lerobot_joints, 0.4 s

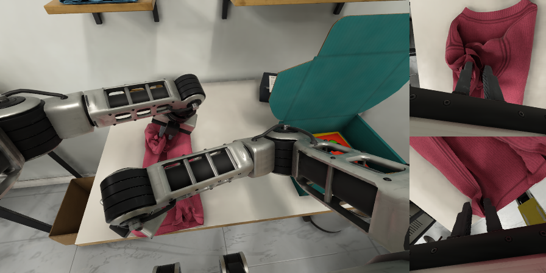R joints 56 -1 -90 111 -136 92 143, 255 126 815, 16 23 -96, -56 -78 -28, 22. L joints 74 8 -91 79 -126 101 58, 493 59 827, 24 39 -89, -17 -89 -43, 20. Torso joints 380. Base. Head -8 50. Camera 116 -11 1248, 64 -9 -77, -14 -99 0
{"right_j1.pos": 55.5, "right_j2.pos": -1.2, "right_j3.pos": -90.1, "right_j4.pos": 110.8, "right_j5.pos": -135.6, "right_j6.pos": 92.4, "right_j7.pos": 142.8, "right_grip.pos": 20, "left_j1.pos": 73.9, "left_j2.pos": 8.0, "left_j3.pos": -91.2, "left_j4.pos": 78.6, "left_j5.pos": -125.7, "left_j6.pos": 100.9, "left_j7.pos": 57.7, "left_grip.pos": 18, "t1.pos": 379.5, "forward.pos": 0.0, "left.pos": 0.0, "turn_left.pos": 0.0, "pan.pos": -8.0, "tilt.pos": 50.1}

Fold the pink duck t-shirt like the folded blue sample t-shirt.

{"right_j1.pos": 57.0, "right_j2.pos": -1.2, "right_j3.pos": -87.6, "right_j4.pos": 114.2, "right_j5.pos": -133.2, "right_j6.pos": 96.0, "right_j7.pos": 144.0, "right_grip.pos": 20, "left_j1.pos": 75.6, "left_j2.pos": 7.2, "left_j3.pos": -89.8, "left_j4.pos": 80.3, "left_j5.pos": -124.0, "left_j6.pos": 103.9, "left_j7.pos": 58.7, "left_grip.pos": 22, "t1.pos": 379.5, "forward.pos": -0.2, "left.pos": 0.0, "turn_left.pos": 0.0, "pan.pos": -7.9, "tilt.pos": 50.1}
